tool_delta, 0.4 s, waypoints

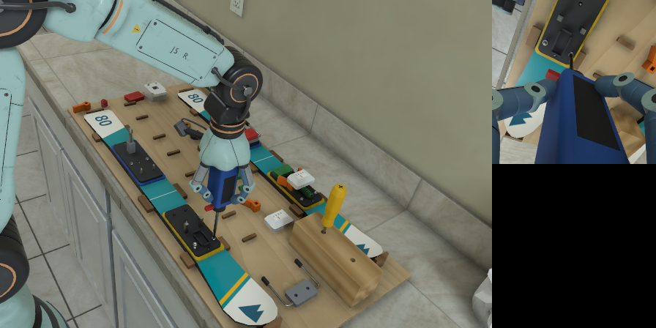R 29 579 637, 2 100 3, 82 -4 57, 40, tips 0 -25 144, 25 15 145, -25 15 146. Base. Camera 750, 8 62 78, 99 -13 0

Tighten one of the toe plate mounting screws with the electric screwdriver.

R500499507502501501484t500537476i451475457m545471460 B500500500
